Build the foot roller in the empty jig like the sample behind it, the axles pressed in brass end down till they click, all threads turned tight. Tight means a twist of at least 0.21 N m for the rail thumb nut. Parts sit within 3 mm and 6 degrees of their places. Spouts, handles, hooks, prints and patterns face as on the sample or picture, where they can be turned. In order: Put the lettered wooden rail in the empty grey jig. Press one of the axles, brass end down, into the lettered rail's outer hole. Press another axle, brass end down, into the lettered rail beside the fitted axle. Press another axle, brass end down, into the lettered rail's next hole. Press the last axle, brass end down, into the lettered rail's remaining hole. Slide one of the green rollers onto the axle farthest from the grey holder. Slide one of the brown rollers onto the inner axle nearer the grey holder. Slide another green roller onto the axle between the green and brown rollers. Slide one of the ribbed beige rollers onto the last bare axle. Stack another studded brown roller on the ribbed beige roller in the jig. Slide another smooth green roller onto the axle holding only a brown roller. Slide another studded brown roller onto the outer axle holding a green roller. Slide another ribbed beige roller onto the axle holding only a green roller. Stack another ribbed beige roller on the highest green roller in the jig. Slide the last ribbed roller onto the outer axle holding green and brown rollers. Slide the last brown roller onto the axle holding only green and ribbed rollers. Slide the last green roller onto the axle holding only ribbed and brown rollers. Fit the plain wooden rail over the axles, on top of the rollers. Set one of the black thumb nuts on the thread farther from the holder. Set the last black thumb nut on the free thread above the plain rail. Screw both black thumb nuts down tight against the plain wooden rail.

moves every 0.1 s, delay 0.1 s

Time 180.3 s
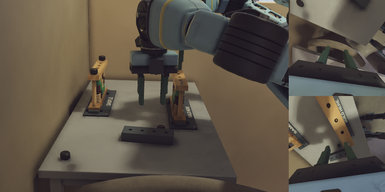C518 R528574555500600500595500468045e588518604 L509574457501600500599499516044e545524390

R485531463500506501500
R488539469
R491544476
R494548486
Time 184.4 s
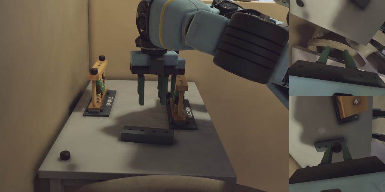C518 R522588527500600499600500498029e575527584 L509574457501600500599499516044e546524390

R495476517500490500500
R496486513500494500500
R498494506
hold
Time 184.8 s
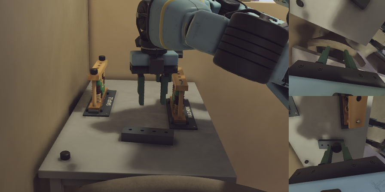C518 R520578533500600499599500511029e577523586 L509574457501600500599499516044e546524390

hold
hold
B500499499
B503496496
B508489491
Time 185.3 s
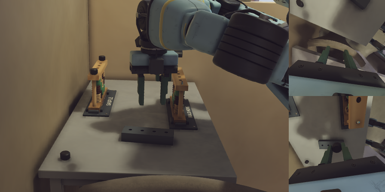C518 R520578534500600499599500511029e577523587 L509574458501600500599499516044e545524390

R499501502 B513482485
B517475479
B520470474
B521468472
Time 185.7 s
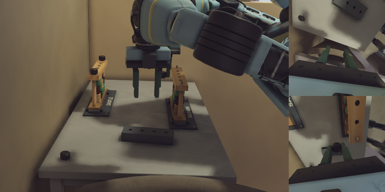C518 R520578551500600499600500506029e579523598 L505574475501600500599499511044e539525403

B522468472
B521469474
B518473477
B515478480
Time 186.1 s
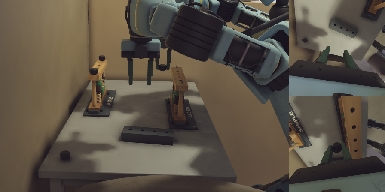C518 R522579578500600499600500497029e585523620 L500574504501600500600499502044e528524429

B511484486
B506492493
hold
hold
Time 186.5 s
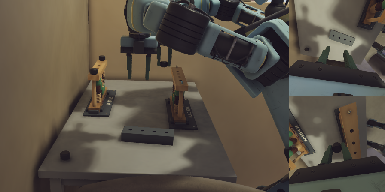C518 R523579590500600499600500494029e588523632 L499574517501600500600499499044e524524444

hold
hold
hold
hold
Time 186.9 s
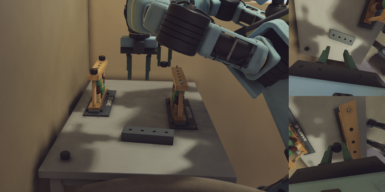C518 R523578589500600499600500494029e588523631 L499574516501600500600499499044e524524443

hold
L495504496
L488509492
L479516486
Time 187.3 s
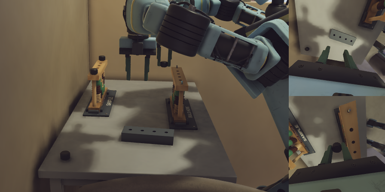C518 R523578589500600499600500494029e588523631 L498575515501600500600499499044e524525443

L472522480
L469525477
L467525477
L466526476
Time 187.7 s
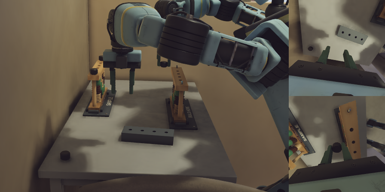C518 R523578589500600499600500494029e588523631 L486585506501600500600499499044e524530440

L467526476
L466526476
L466526477
L467526477e494511505
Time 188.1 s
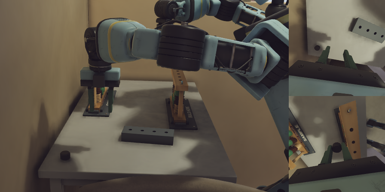C518 R523578589500600499600500494029e588523631 L471597495501600500600499499044e523534440

L467526476
L467525477
L469524479
L474520482
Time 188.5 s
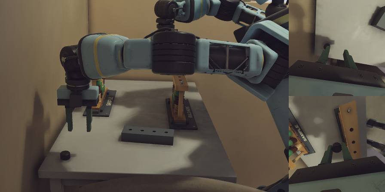C518 R523578589500600499600500494029e588523631 L456608485501600500600499499044e520538443

L480515487
L487509492
L493505495
L497502498
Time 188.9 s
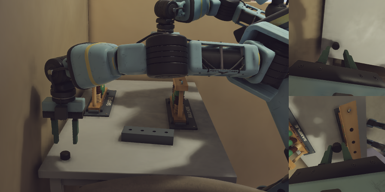C518 R523578589500600499600500494029e588523631 L449614479501600500600499499044e516541448

hold
L499500500
hold
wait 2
L500506500
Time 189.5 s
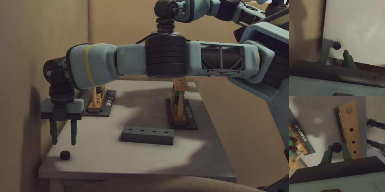C518 R523578589500600499600500494029e588523631 L448614479501600500600499499044e516541449

L501513500
L501519500
L500522500
L500519500
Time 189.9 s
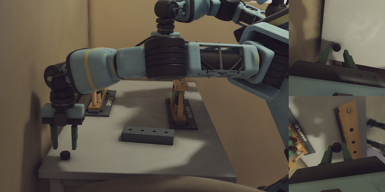C518 R523578589500600499600500494029e588523631 L448619479501600500600499499044e515543450

L500513500
L500507500
hold
L500500500
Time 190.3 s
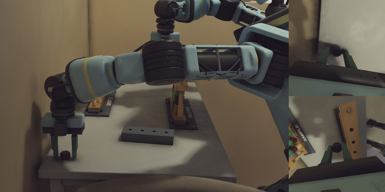C518 R523578589500600499600500494029e588523631 L448626479501600500600499499044e515546451

L500500500499500500473
hold
hold
hold
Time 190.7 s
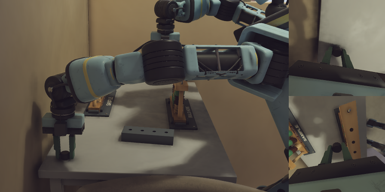C518 R523578589500600499600500494029e588523631 L448626479501600499600499499029e514545451

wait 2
R503498505500493500500 L500491500501499500500
R507496510500486500500 L502480501501497500500
R509495512500483500500 L508469506500491500500
R510496512500482500500 L515463511500485500500
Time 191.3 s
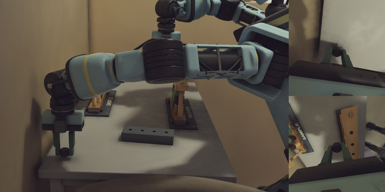C518 R525577591500600499600500504029e590523634 L448622479501600500600499501029e515544450

R509496513500482500500 L521463516500483500500
R509495513500482500500 L527466520500482499500e509489487
R509495512500482500500 L530470524500482499500e509493488
R509495513500482500500 L532474525500482500500e507493491
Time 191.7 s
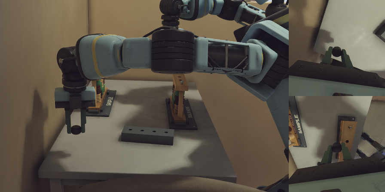C518 R529576597500600499595500532029e594523640 L457606486500600500597500526029e519537444

R509495513500482500500 L534477527500482499500
R509495512500482500500 L536479528500482499500
R509496512501482499500 L536482528500482499500
R509495513501482500500 L536483528500482500500
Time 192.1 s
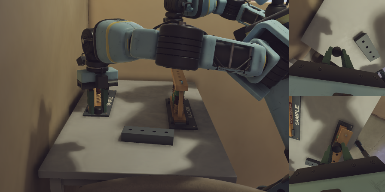C518 R533573602500600499582501557029e598524645 L472595498500600500586500551029e522534441

R509495513500482500500 L537485529500482500500
R509496512500482500500 L538486529500482499500
R507497510500485500500 L537487530501482499500
R505497508500489499500e507498505 L537488530501482499500e497488511
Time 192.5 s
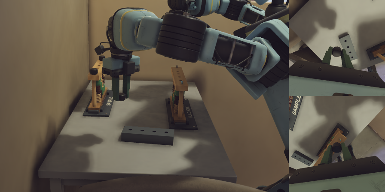C518 R537571608499600500563501577029e602525650 L488588511500600499569501572029e523528443

R503498504500494499500 L537489529500482499500e496487515
R501499501 L538490529500481500500e496484518
L538489530500481500500
L538489530501482499500
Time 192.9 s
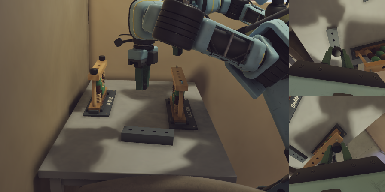C518 R538570610500600500555500584029e604524651 L505583524500600499547501588029e521522449

L538489529501482499500
R500500500500500501500 L538489529500482500500
L537488530500482500500e502477531
L536488529501482499500e504479531
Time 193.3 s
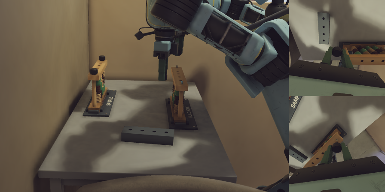C518 R538571610500600500555500584029e604524651 L522578536500600499521501598029e521511461

L531489524501485499500e506481526
L524491519500488500500e506484522
L516494512500492500500e502493515
L510496508500495500500e499499508
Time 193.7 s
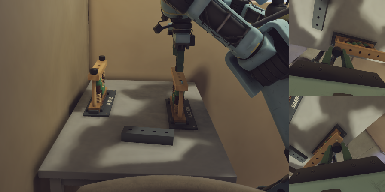C518 R538571610500600500555501584029e604524651 L535573547500600499498501600029e524503473

L504498503
hold
hold
hold
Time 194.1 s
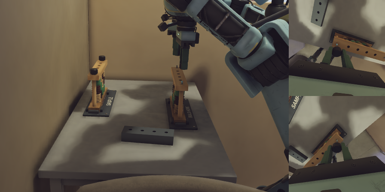C518 R538571610499600500555501584029e604524651 L538572549500600499493501600029e523502476

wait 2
R500509500 L500509500
R500518500500500499500 L499518500e491512502
R500522501 L499522500e487518502
R500521500 L499521500501500500500e490516502
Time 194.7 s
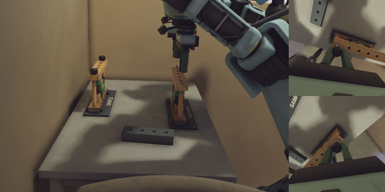C518 R539574610500600500555500584029e603526652 L538576549500600499493501600029e522505476

R500515500 L500516500
R501510500 L500510500
R500508500 L500507500
R500507500 L500506500
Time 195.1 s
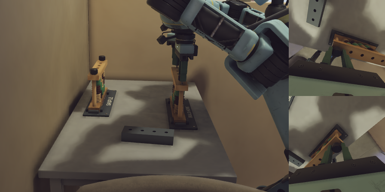C518 R538581610500600500555500584029e603529653 L538583549500600500493500600029e519509477

R500504500 L500504500
hold
hold
R500501500500511500500 L500501500500512499500
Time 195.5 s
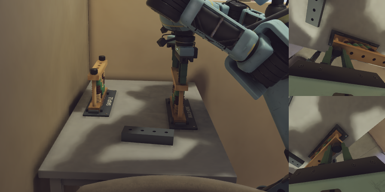C518 R538583610500600499555500584029e603530653 L538585549500600500493500600029e518510478

R500500500500524500500 L500501500500525499500
R500501500500538500500e501493498 L500501500500539500500e494510500
R499501500500548500500 L500501500500549500500
R499501500500552500500 L500501500500554500500e493514500
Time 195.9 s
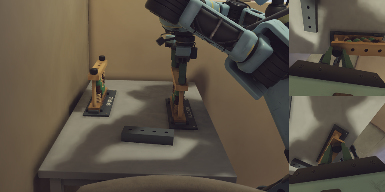C518 R538583610500600499580500560029e603529653 L538585549500600500528500596029e517512477

R500501500499553500500 L500501500500554500500
R500501500499554500500e502491498 L500501500500555500500
R500501500500554500500 L500501500500555500500
R500501500500553500500 L500501500500554500500e495512500
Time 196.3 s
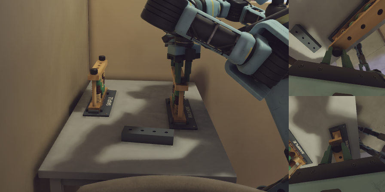C518 R538583610500600499599500484029e604525652 L538585549501600500590500544029e515517477

R500501500500553500500e503489497 L500501500500554500500
R500501500500554500500 L500501500500555500500
R500501500500553500500 L500501500500555500500e496510501
R500501500500554500500 L499501500500555500500
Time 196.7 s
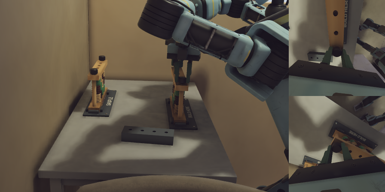C518 R538583610500600499556500417029e605521650 L538585549501600500593499464029e513521477

R500501500500554500500e501488494 L499501500500555500500e496511500
R500501500500554500500 L500501500500555500500
R500501500500553500500 L500501500500554500500e497510502
R500501500500553500500 L500501500500555500500
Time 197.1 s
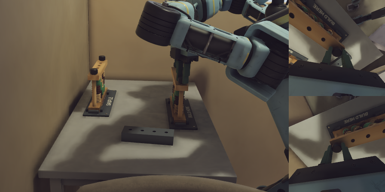C518 R538583610499600499478499402029e605516648 L538585549500600500536499407029e511526478

R500501500500554500500e501486492 L500501501501555500500e498511500
R500501500500554500500 L500501501501554500500
R500500500500554500500 L500501501500555500500e497509500
R500500500500553500500 L500501501500555500500
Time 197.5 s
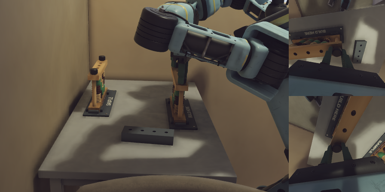C518 R538583610500600500414499449029e605511644 L538585549500600500456500410029e510529478

R500500500500553500500e501486488 L500501501501554500500e498510500
R500500501500553500500 L500501501501554500500
R500500500500552500500 L500501501500553500500e498508502
R500500501500542500500e500495495 L500501501500543500500
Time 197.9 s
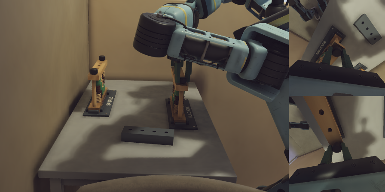C518 R538583610500600500404500528029e606505640 L538585549500600500404500472029e509533478

R500500500500530500500e499503503 L500501501501531499500
R500500500500516500500 L500501501500517499500
hold
R500500500 L500501500501501500500
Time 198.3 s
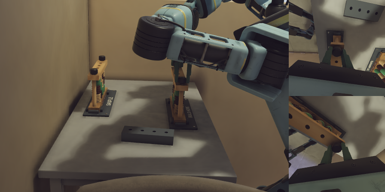C518 R538583610500600500427500568029e606504639 L538585549500600500402500521029e509535479

R500500500500500500500
hold
R500500500500500500510 L500501500500499500510
R500500500500500500508 L500501500500499500508
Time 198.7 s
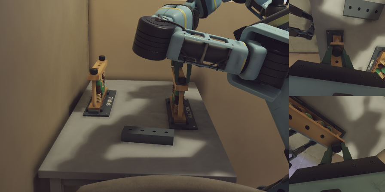C518 R538583610500600500427500569029e606504639 L538585549500600500402500522029e509535478

L500500500
hold
R500500500500498500500 L500500500500498500500
R500500500500489500500e499508507 L500500500500489500500
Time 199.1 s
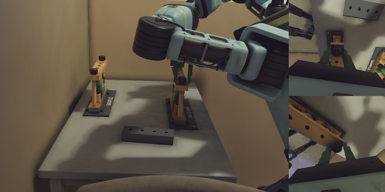C518 R538583610500600500427500569039e606504639 L538585549500600500402500521037e509535478

R500501500500477500500e499516514 L500500500500477499500
R500501500500464500500 L500500501500463499500e501497501
R500500500500453500500 L500500501500453500500
R500500500500449500500 L500500500500448500500e502492499
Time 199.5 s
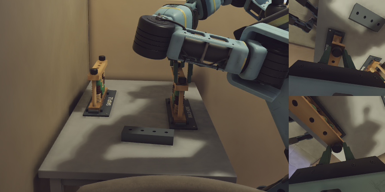C518 R538584610500600500409500541037e605509643 L538585549501600500401501487037e509534478

R500501500500448500500 L500500499500447500500
R500500500500448500500 L500499500500447500500e502493499
R500500500500448500500 L500500500499447500500
R499500500500448500500 L500500500499447500500e502492501
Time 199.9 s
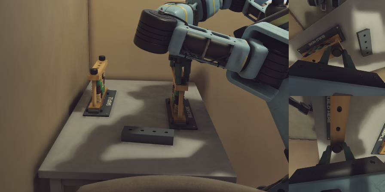C518 R538583610500600500407500464037e605515647 L538585549500600500440501420037e510530478

R499500500500448500500 L500500500500448500500
R500500500500448500500 L500500500500448500500e502493499
R500501500500448500500 L500500500500447500500
R500500500500447500500 L500500500500447500500e502494500
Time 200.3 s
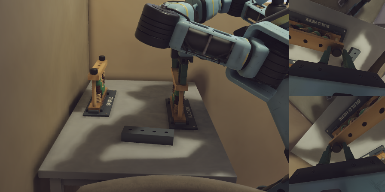C518 R538583610500600499461499408037e604520650 L538585549500600500516500401037e511527478

R500500500500447500500 L500500500500447500500
R500500500500448500500 L500500500500447500500
R500500499500448500500e499507503 L500500500500447500500e504491500
R500500500500448500500 L500500500500447500500
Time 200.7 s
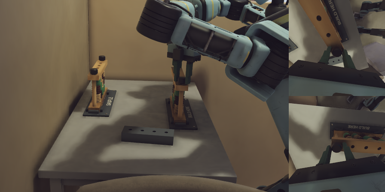C518 R538583610500600499539499408037e604525652 L538585549500600500582500443037e512523477

R500500500500448500500 L500500500500448499500e503493500
R500500500500448500500 L500499500500448499500
R500501500500448500500 L500500500500447500500e504491500
R500500500500448500500 L500500500500447500500
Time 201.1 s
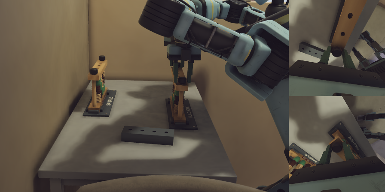C518 R538583610500600499593500464037e603529653 L538585549501600500598499521037e514519477

R500500500500448500500e499505501 L500500500500447500500
R500500500500448500500 L500500500500447500500e505489501
R500501500500448500500e499499499 L500500500500448500500
R500500500500448499500 L500500500500448500500
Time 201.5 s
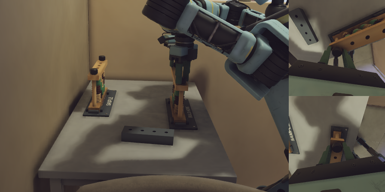C518 R538583610500600499591501541037e603531653 L538585549501600500552500585037e516514477

R500499499500449500500 L500500500500448500500e506489501
R500501500500458500500 L500500500500458500500
R500500501500470500500 L500500500500471500500e500499499
R500500500500484500500 L500500500500484500500
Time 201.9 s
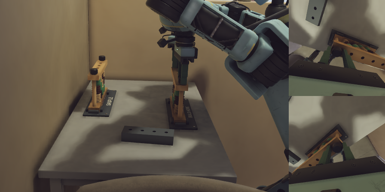C518 R538584610500600499540501591037e603533653 L538585549500600500482500598037e519509478

hold
hold
hold
R500500500500500500480 L500500500500500500480
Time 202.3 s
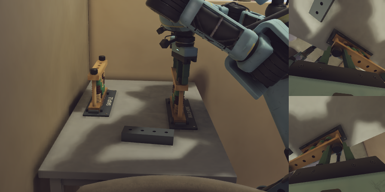C518 R538584610500600499527501596037e603533653 L538585549500600500468500595037e518510478

hold
hold
hold
R500500499500506500500 L500500500500506500500
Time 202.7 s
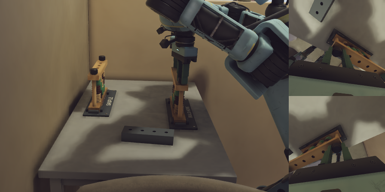C518 R538584610500600499527501596029e603533654 L538585549500600500468500595029e518510478

R500500499500517500500 L500500500500517500500
R500500499500530500500 L500500500500530500500e495509498
R500500499500543500500 L500500500500543500500
R500500499500550500500e501491498 L500500500500551500500
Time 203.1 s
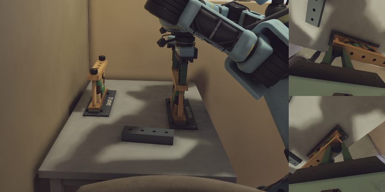C518 R538584610500600499557500582029e603533653 L538585549500600500502500600029e517512478

R500500499500552500500 L500500500500553500500
R500500499500553500500 L500500500500553500500e494513500
R500500500500552500500 L500500501500553500500
R500500500500552500500 L500500501500553500500
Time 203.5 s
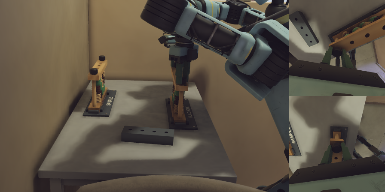C518 R538584610500600499599500517029e603529653 L538585549500600500573500568029e515517477

R500500500500553500500e502490498 L500500501500553500500e495511500
R500500500500553500500 L500500500500554500500
R500500500500553500500 L500500500500554500500e496511501
R500500500500552500500 L500500500500553500500
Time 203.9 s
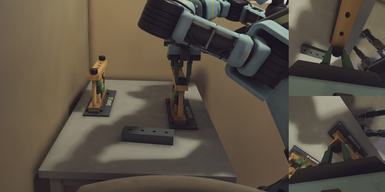C518 R538584610500600499581499441029e604526652 L538585549501600500600499494029e513521477

R500500500500552500500e502489496 L500500500500553500500e496510500
R500500500500553500500 L500500500500553500500
R500500500500552500500 L500500500500553500500e497509501
R500500500500552500500 L500500501500553500500
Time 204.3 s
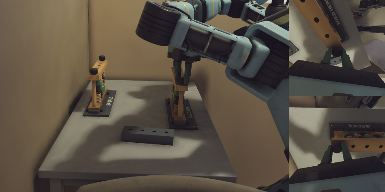C518 R538584610500600499514499401029e604522650 L538585549501600500564499424029e511525477

R499500500500553500500 L500500501500553500500e497509501
R500500501500553500500e502487494 L500500501500553500500
R500500501500552500500 L500500501500553500500
R500500500500552500500 L500500500500553500500e498507501
